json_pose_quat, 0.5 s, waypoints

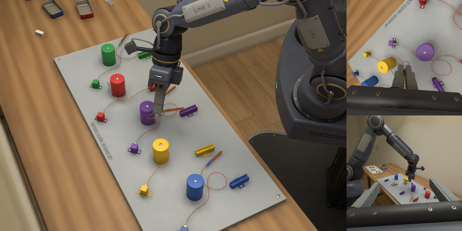R 369 -131 324, 8 99 -7, 98 -6 19, 110. L 476 318 91, 6 38 -92, -3 -92 -38, 5. Camera 292 1122 993, 12 -65 -75, -98 -19 1
{"right": {"position": [0.369, -0.131, 0.324], "rotation": [0.414, -0.488, -0.545, -0.542], "gripper": 0.110}, "left": {"position": [0.476, 0.318, 0.091], "rotation": [0.195, -0.980, 0.021, -0.026], "gripper": 0.005}}

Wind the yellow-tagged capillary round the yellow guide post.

{"right": {"rotation": [0.414, -0.487, -0.545, -0.542]}, "left": {"position": [0.532, 0.365, 0.128], "rotation": [0.197, -0.939, 0.279, -0.047], "gripper": 0.000}}
